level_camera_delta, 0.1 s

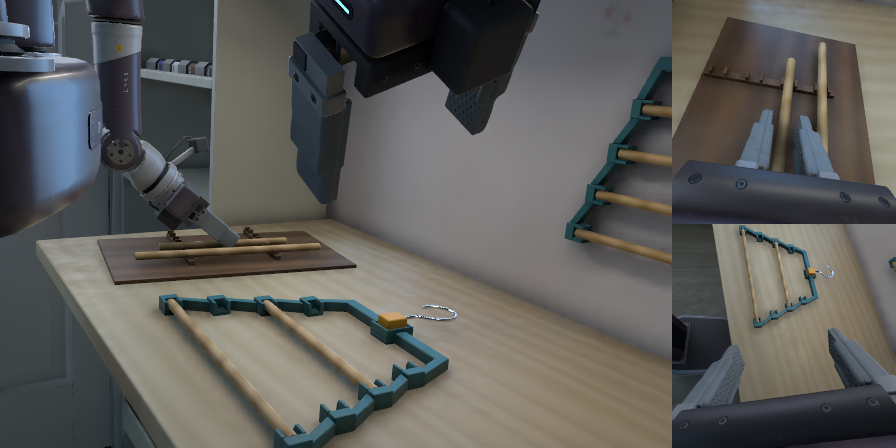R 37 34 372, -2 73 68, 82 -38 43, 94. L -163 282 1059, 70 64 32, 42 0 -91, 27. Base. Camera 315, 2 23 97, 100 -7 0

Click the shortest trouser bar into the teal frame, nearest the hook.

R500500500500500500500 L500500500500500500500 B500500500
